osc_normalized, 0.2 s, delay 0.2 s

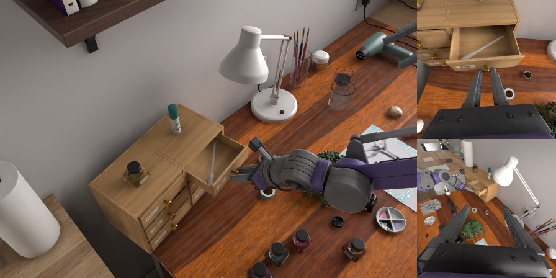R 392 -62 423, 54 70 -47, 80 -61 1, 80. L 531 327 167, 70 7 -71, 16 -98 7, 18. Camera 130 732 979, 51 -40 -76, -67 -74 -6

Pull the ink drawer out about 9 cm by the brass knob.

[0.000, 0.000, 0.000, 0.000, 0.000, 0.000, -1.00, 0.003, -0.001, 0.000, 0.009, 0.006, 0.011, 0.20]
